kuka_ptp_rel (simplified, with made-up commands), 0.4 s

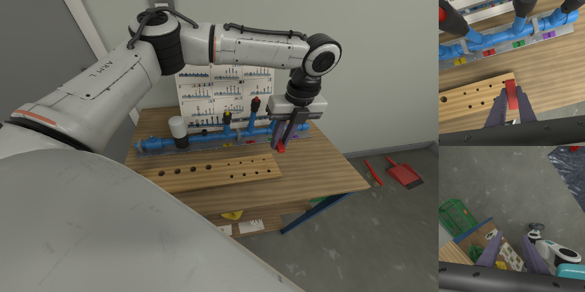R joints 104 85 -78 122 -75 110 -46, 320 -384 193, 1 0 -100, -100 7 -1, 45. L joints 102 17 -99 80 102 -85 96, 509 56 111, 1 -1 -100, 57 -82 2, 21. Torso joints 362. Base. Head 33 49. Camera 135 43 468, 55 36 -75, 55 -84 0

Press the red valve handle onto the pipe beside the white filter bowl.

R: PTP_REL {A1 0.05, A2 -0.04, A3 0.04, A4 -0.13, A5 0.05, A6 0.10, A7 -0.06}
L: PTP_REL {A1 1.17, A2 10.54, A3 -0.64, A4 9.20, A5 -0.90, A6 -0.02, A7 -1.88}
L: GRIP(0.4)
SET_torso({t1 -0.8})
